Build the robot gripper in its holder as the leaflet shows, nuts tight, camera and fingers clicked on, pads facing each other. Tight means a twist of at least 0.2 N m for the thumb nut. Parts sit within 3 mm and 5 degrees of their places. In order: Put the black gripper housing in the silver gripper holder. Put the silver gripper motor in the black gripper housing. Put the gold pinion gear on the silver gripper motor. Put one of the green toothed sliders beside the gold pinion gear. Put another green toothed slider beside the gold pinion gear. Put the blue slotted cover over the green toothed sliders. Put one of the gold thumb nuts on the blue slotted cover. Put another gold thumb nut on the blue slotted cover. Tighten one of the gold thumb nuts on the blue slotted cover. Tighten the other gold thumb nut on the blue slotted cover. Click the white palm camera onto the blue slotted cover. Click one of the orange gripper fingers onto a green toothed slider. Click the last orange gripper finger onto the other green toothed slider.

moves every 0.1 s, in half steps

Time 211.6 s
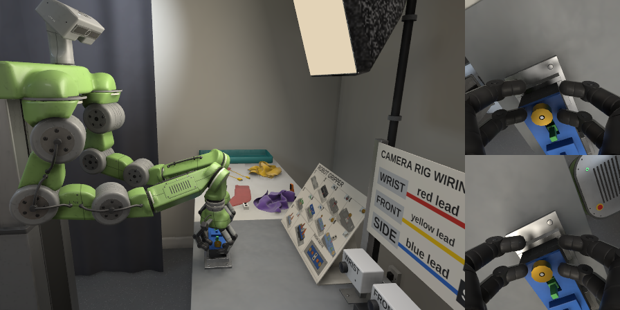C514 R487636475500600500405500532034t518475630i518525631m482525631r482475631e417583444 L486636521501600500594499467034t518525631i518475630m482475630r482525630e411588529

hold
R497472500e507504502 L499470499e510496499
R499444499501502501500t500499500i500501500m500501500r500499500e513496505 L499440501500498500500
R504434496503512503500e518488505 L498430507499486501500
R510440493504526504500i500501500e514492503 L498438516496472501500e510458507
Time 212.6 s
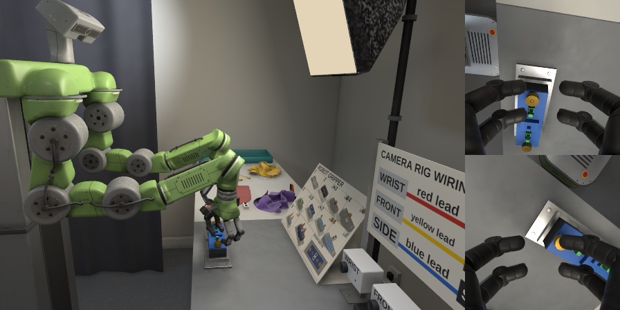C514 R494623471492599511439486578036t518474630i518526631m482526631r482474631e426579444 L487620530501600491596501528034t518525631i518475630m482475630r482525630e412579533

R522498479508562511500e513490493 L498488532490436504500e501498516
R522500479510560513500e510500493 L498488535490436504500e501498516
R522500479508560514500e514504492 L498488535490436504500e501500516
R523498481507560519500e514504492 L499488534489436505500e501498516
R523500481508560520500 L499488534489436508500e502498517
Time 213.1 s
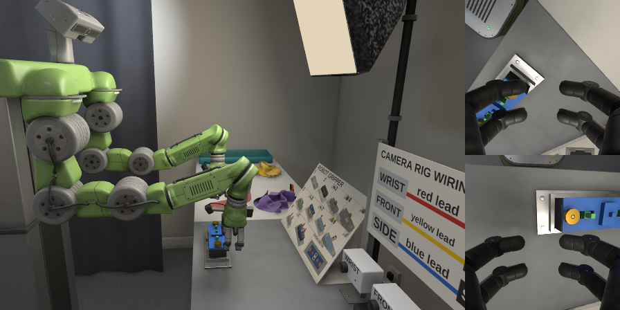C514 R500623466488596524494475597036t518474630i518526631m482526631r482474631e432577440 L487617539505598482562511578034t518525631i518475630m482475630r482525630e411579537

R523500481508560520500 L499488534489436508500e502500517
R522500479507560519500e513490490 L499488534490436507500e501498516
R520498481507560519500e509500492 L498490532489436508500e498498516
R519498479508558520500e510504490 L496488534486438508500e500498517
R522498479508558523500e512504489 L498488535486438508500e502498517
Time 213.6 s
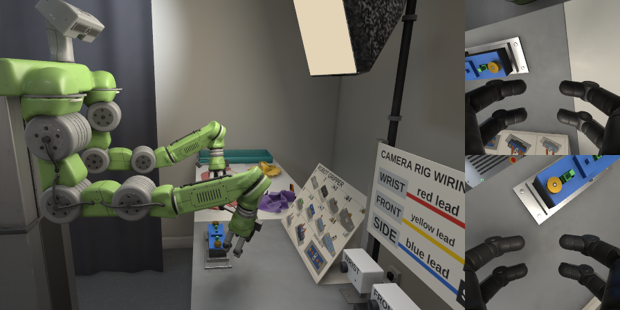C514 R507623461487592538551473582036t518474630i518526631m482526631r482474631e437575436 L487614549510596475507524597034t518525631i518475630m482475630r482525630e411578541

R522500479507558524500e513504490 L499488534486438511500e502496517
R523500481507556527500 L499488534486436511500e502496517
R522500482509556527500e519490490 L499488534486436511500e500498517
R520500481508554526500e509500489 L498490532484438510500e500500517
R517500481508552526500 L496490534483440511500e500500517
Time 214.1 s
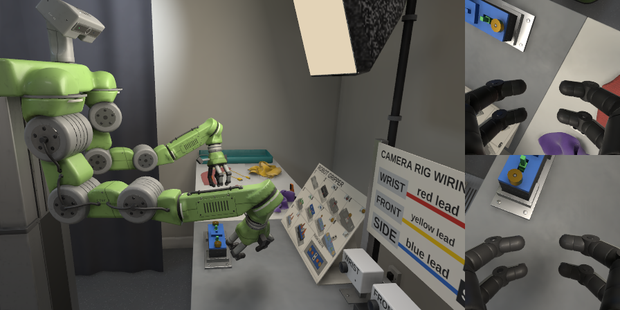C514 R513623456488585551590488542036t518474630i518526631m482526631r482474631e443574431 L487611558517594469449535579034t518525631i518475630m482475630r482525630e410578546

R516498485508546523500 L498486535483438514500e504500518
R513500488505538517500e506498492 L498486535483438514500e502496517
R509500489504528513500 L498490535481440512500e501500518
R506498492503520509500 L498488535481440512500e500500517
R502498496501510504500e503502497 L498488532480440514500e498494516
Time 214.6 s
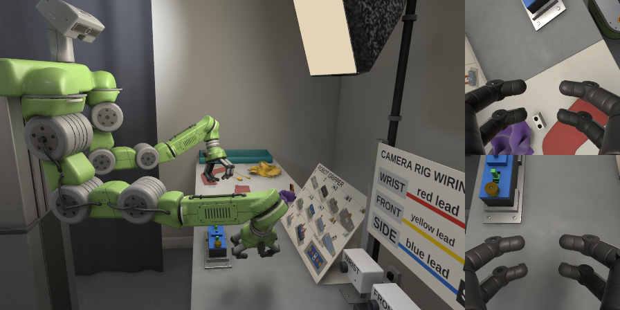C514 R517623454492581558599500514036t518474630i518526631m482526631r482474631e445573428 L488608567525590465412536531034t518525631i518475630m482475630r482525630e410577550

R499498499 L498488532479440512500e500498517
L496490534477440514500e498498516
L498488535477440514500e501500518
L499486534477442514500e501498518
L498490532476442515500
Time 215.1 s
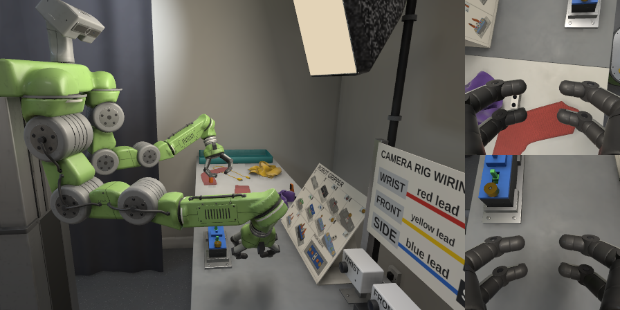C514 R516623454492581558599500514036t518474630i518526631m482526631r482474631e445573427 L488605576534586462407524471034t518525631i518475630m482475630r482525630e409576555

L498488532476444515500e498494516
Re503496500 L497488531474446514500e500502517
L497490528479452512500
L498492524483460511500
L498492516487470507500
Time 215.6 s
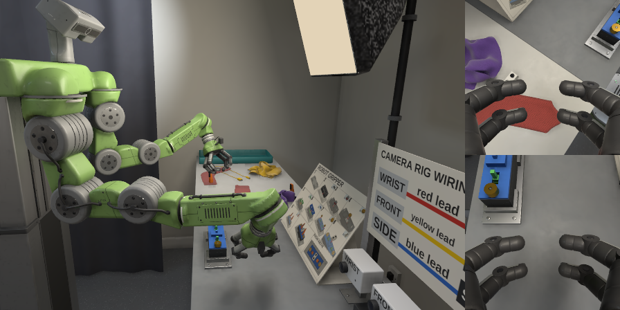C514 R517623454492581558599500514036t518474630i518526631m482526631r482474631e445573427 L488603584541582461428503431034t518525631i518475630m482475630r482525630e408575558

L498494510490478504500
L497496506
hold
hold
hold
B500502500
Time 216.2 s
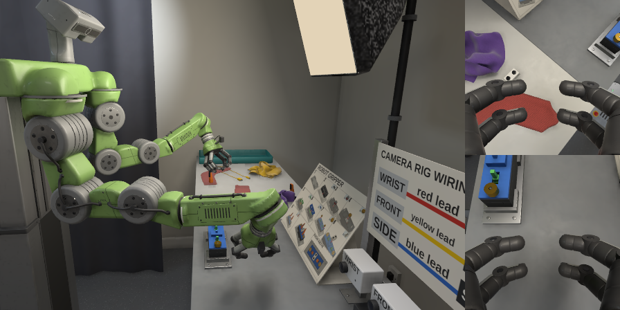C514 R517623454492581558599500514036t518474630i518526631m482526631r482474631e445573427 L488602585543582461433500426034t518525631i518475630m482475630r482525630e408574559

B501506500
B502512500
B503519500
B503526500
B504532500
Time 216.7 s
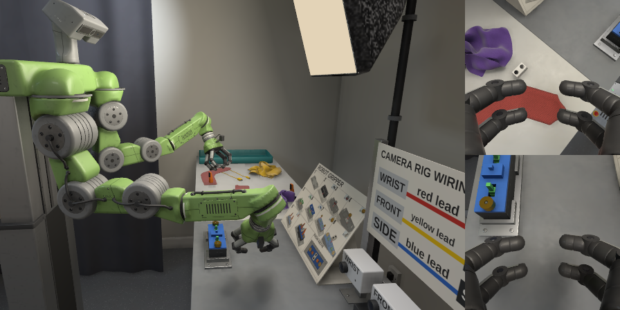C514 R517624463492581558599500514036t518474630i518526631m482526631r482474631e445573435 L488602594543582462433500426034t518525631i518475630m482475630r482525630e408574567

B505538500
L497500503 B506543500
B506548500
B507552499
B508556499
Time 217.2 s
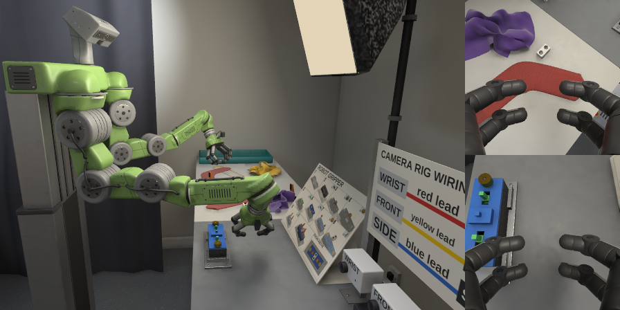C514 R516623489492581558599500514036t518474630i518526631m482526631r482474631e445573460 L488602620543582462433500426034t518525631i518475630m482475630r482525630e408574591

B508559500
B508562500
B509564500
B509566500
B509567500
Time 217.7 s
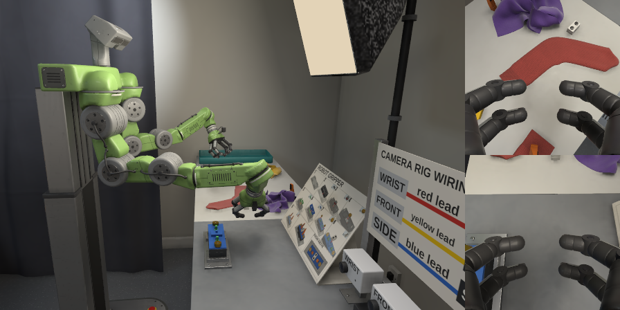C514 R516623524492581558599500514036t518474630i518526631m482526631r482474631e445573494 L488602655543582461433500426034t518525631i518475630m482475630r482525630e408574625

B509566500
B509565500
B508564499
B508563499
B508560500
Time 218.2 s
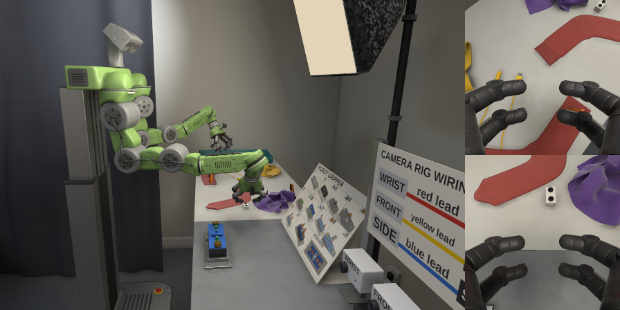C514 R516623559492581558599500514036t518474630i518526631m482526631r482474631e444573530 L488602691543582461433500426034t518525631i518475630m482475630r482525630e408574661

B508556500
B507552500
B506548500
B506543500
B505537500
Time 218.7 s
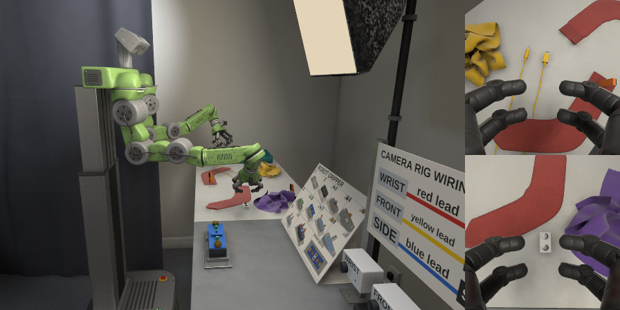C514 R516623586492582557599500514036t518474630i518526631m482526631r482474631e444573557 L488602718543582461433500426034t518525631i518475630m482475630r482525630e408574689

B504531500
B503526500
B503520500
B502513500
hold
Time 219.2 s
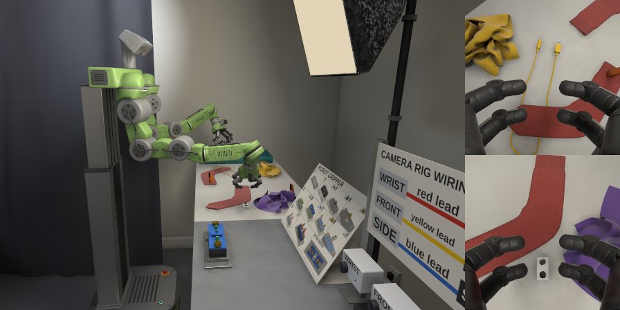C514 R516623597492582557599500514036t518474630i518526631m482526631r482474631e444573570 L488602729543582461433500426034t518525631i518475630m482475630r482525630e408574702

hold
hold
hold
hold
hold
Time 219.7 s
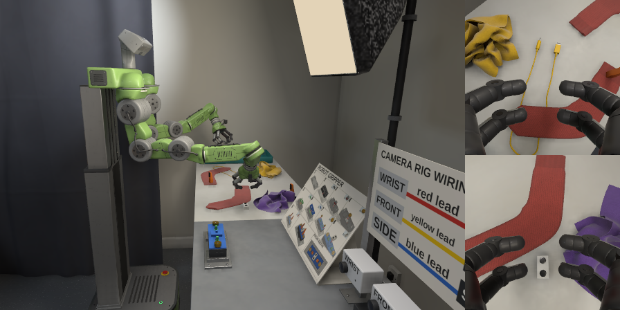C514 R516623596492581558599500514036t518474630i518526631m482526631r482474631e444573570 L488602728543582461433500426034t518525631i518475630m482475630r482525630e408574702

R499524501
R497552497
R496568496
R499570496
R497564497
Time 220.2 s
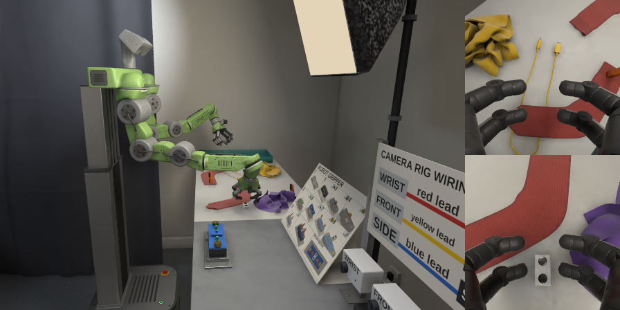C514 R516639596491581558599501514036t518474630i518526631m482526631r482474631e445579570 L488602728543582461433500426034t518525631i518475630m482475630r482525630e408574702

R497552500
R497536500499502499500
R497522500t500503500i500497500m500497500r500503500
R497510500t500506500i500495500m500492500r500505500
R499502499t500505500i500495500m500495500r500505500
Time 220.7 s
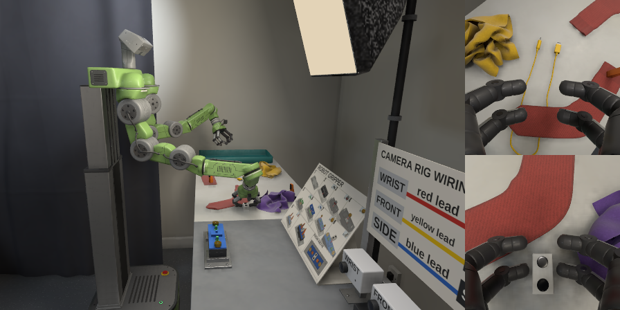C514 R516646596492581557599500513029t518478630i518523631m482522631r482477631e445583570 L488602728543582461433500426034t518525631i518475630m482475630r482525630e408574702

Rt500503500i500495500m500495500r500505500
Rt500502500i500495500m500495500r500505500
Ri500495500r500505500
Rt500503500m500499500r500501500
Rt500503500
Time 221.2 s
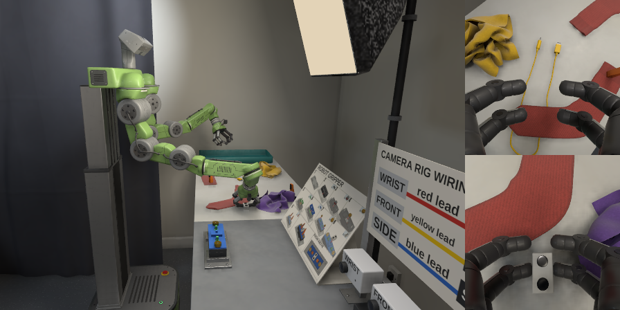C514 R516646596492582557599500513018t518482631i518516631m482519631r482481631e445583570 L488602728543582461433500426034t518525631i518475630m482475630r482525630e408574702

Rt500501499i500497498m500495497r500505497
Rt500503497i500492496m500490495r500510495
Rt500505496i500489494m500486493r500514493
Ri500492496m500487494r500513494
Rt500501500i500497499m500489495r500511495
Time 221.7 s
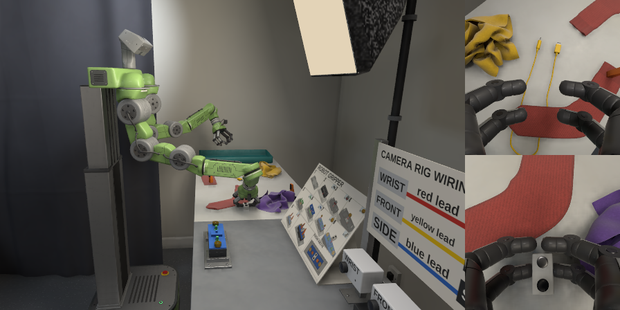C514 R516646596492582557599500513003t518487627i518506625m482517630r482482630e445583570 L488602728543582461433500426034t518525631i518475630m482475630r482525630e408574702

Rt500497504i500509505m500499501r500502501
hold
Rm500498500
hold
Rm500497499r500504499
Rm500496499
Rr500505498
Rm500495498
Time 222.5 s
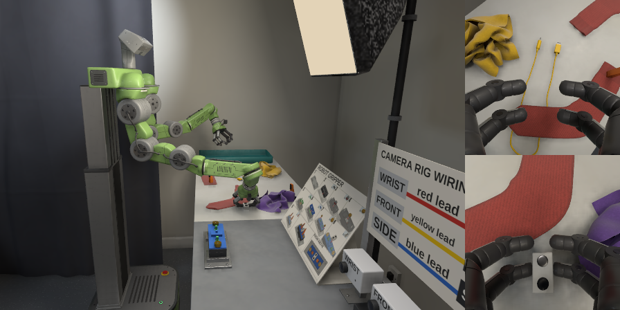C514 R516646596492582557599500513016t518484631i518516630m482518632r482482632e445583570 L488602728543582461433500426034t518525631i518475630m482475630r482525630e408574702

R497484500r500506498
R497456500r500506497
R497428494500502500500m500494498
R495410489500504500500m500494497r500506497
R488408470501514501500r500506497
